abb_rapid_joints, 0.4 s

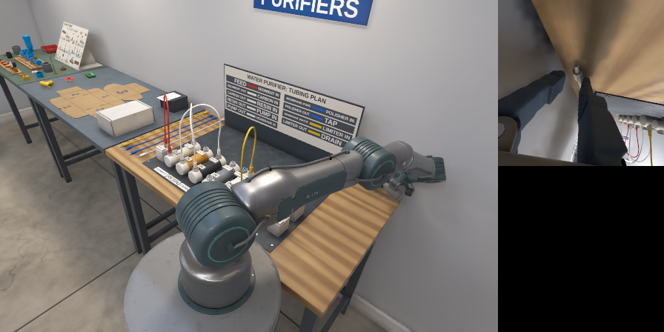R joints 3 82 35 -131 -76 66, 783 145 20, -4 74 -67, -100 -5 0, 27. Torso joints 186. Base. Camera -139 -369 727, 46 68 -57, 84 -53 4
MoveAbsJ [2.9,82.0,35.0,-130.7,-75.9,66.0], vmax, fine, tool0;
g_MoveTo 27.4;
Set_torso [186.4];
Set_base [0.0,0.0,0.0];

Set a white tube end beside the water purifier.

MoveAbsJ [2.9,83.7,33.0,-130.6,-76.2,66.1], vmax, fine, tool0;
